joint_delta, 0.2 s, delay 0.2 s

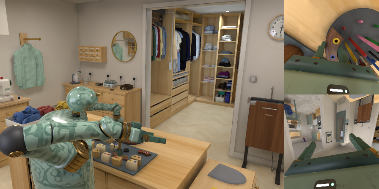R joints 53 140 -21 143 83 -22 57, 401 -354 1296, 96 6 -29, -12 97 -21, 110. L joints 92 91 -97 79 -115 92 34, 361 645 914, 0 0 -100, 96 -27 0, 39. Torso joints 311. Base. Camera 151 -1141 1671, 23 95 -23, 97 -23 1

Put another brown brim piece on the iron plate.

L494494496490512491502489 B500500500
